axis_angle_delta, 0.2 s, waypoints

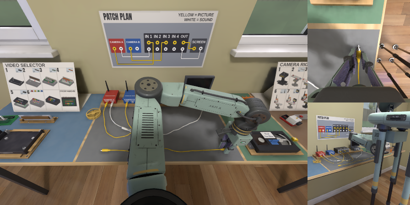R 526 -338 20, -1 0 -100, -100 -1 1, 14. Base. Head 0 41. Camera 240 0 552, 76 0 -66, 0 -100 0

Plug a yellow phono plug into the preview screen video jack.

position: 0.0 0.0 0.0; rotation: -0.06 -0.88 -0.47 0.1; gripper: 0.0
